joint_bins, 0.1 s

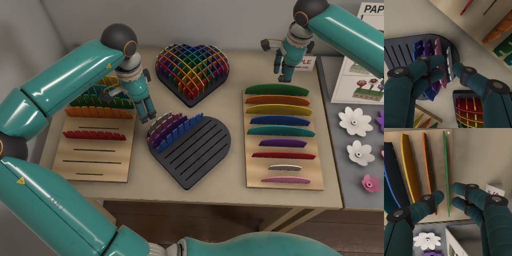R joints 132 35 -88 59 106 -89 46, 626 -26 125, 5 -1 -100, 99 9 5, 10, tips 0 -14 146, 12 13 147, -12 13 147. L joints -40 123 76 99 -62 89 73, 447 339 126, -10 -10 -99, 77 62 -14, 10, tips 0 14 145, 12 -13 147, -12 -13 147. Torso joints 355. Base. Camera 58 170 819, 46 5 -89, 12 -99 1

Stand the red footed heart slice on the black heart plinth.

128 128 128 128 128 128 128 21 128 128 128 128 128 128 128 128 128 130 117 126 129 121 132 99 19 128 128 128 128 128 128 128 128 128 128 128 128 128
